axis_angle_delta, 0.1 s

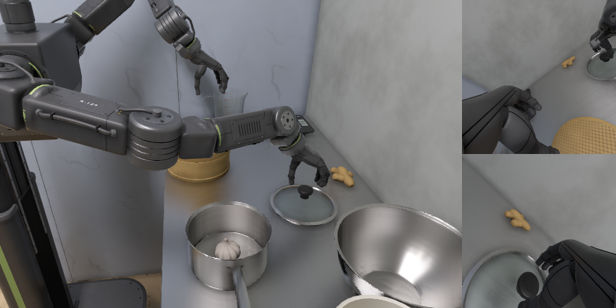R 716 -182 81, 0 0 -100, 100 0 0, 57, tips 13 4 105, 18 73 105, 3 74 105, -11 75 102, -23 76 91. L 493 55 250, 0 0 -100, -98 -17 0, 60, tips 12 -3 104, 18 -75 105, 3 -75 106, -10 -76 102, -23 -75 91. Camera 405 -885 570, 14 86 -49, 99 -15 2

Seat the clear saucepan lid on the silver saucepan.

right position: 0.1 -0.1 -2.9; rotation: -0.03 -0.13 -0.99 0.4; gripper: 5.4; thumb: 0.0 0.1 0.0; index: 0.0 -0.2 0.0; middle: 0.0 -0.2 0.0; ring: 0.0 -0.2 0.0; little: 0.0 -0.2 0.0
left position: 0.0 0.0 0.0; gripper: 6.0; thumb: 0.0 0.0 0.0; index: 0.0 0.0 0.0; middle: 0.0 0.0 0.0; ring: 0.0 0.1 0.0; little: 0.0 0.0 0.0
